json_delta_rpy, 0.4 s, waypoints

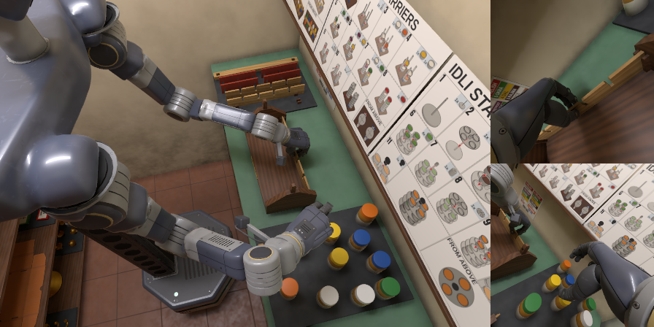R 479 -265 242, 32 20 -93, 80 48 37, 71, tips 15 4 125, 23 90 126, 6 90 125, -10 40 66, -21 39 60. L 559 54 60, 2 15 -99, -100 4 -1, 1, tips 15 -38 124, 24 -54 125, 6 -54 125, -10 -43 56, -22 -41 51. Base. Camera 308 -485 944, 6 52 -85, 97 -22 -6

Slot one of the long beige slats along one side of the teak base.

{"right": {"position": {"x": 0.2, "y": 0.0, "z": -0.2}, "grip": 0.75, "thumb": {"thumb_x": 0.1, "thumb_y": -0.8, "thumb_z": 0.0}, "index": {"index_x": 0.0, "index_y": -0.2, "index_z": 0.0}, "middle": {"middle_x": 0.2, "middle_y": 0.3, "middle_z": 0.0}, "ring": {"ring_x": -0.8, "ring_y": 0.2, "ring_z": 0.3}, "little": {"little_x": -0.2, "little_y": 0.0, "little_z": -0.3}}, "left": {"position": {"x": -0.9, "y": -0.1, "z": -1.7}, "rotation": {"roll": 0.0, "pitch": 0.1, "yaw": 0.0}, "grip": 0.07, "thumb": {"thumb_x": -0.2, "thumb_y": 3.6, "thumb_z": 0.2}, "index": {"index_x": 0.0, "index_y": -3.8, "index_z": 0.6}, "middle": {"middle_x": 0.2, "middle_y": -3.5, "middle_z": 0.2}, "ring": {"ring_x": -0.3, "ring_y": 0.5, "ring_z": 0.1}, "little": {"little_x": 0.5, "little_y": 0.2, "little_z": 0.3}}}
